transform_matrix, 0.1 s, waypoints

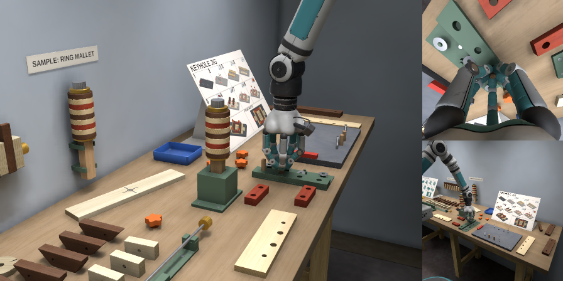R 509 -99 887, 0 0 -100, 100 0 0, 11, tips 0 -13 147, 13 -4 147, 8 11 147, -8 11 147, -12 -4 147. Base. Camera 206 933 1309, 42 -85 -32, -90 -44 -1
matrix: 0.004 1.000 0.000 0.509 1.000 -0.004 0.000 -0.099 0.000 0.000 -1.000 0.887; gripper: 0.011; thumb: 0.000 -0.013 0.147; index: 0.013 -0.004 0.147; middle: 0.008 0.011 0.147; ring: -0.008 0.011 0.147; little: -0.012 -0.004 0.147
base: 0.000 0.000 0.000

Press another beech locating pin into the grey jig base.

matrix: 0.004 1.000 0.000 0.509 1.000 -0.004 0.001 -0.099 0.001 0.000 -1.000 0.891; gripper: 0.000; thumb: 0.000 -0.011 0.147; index: 0.008 -0.003 0.145; middle: 0.005 0.007 0.145; ring: -0.004 0.006 0.145; little: -0.008 -0.003 0.145
base: 0.000 -0.001 0.001
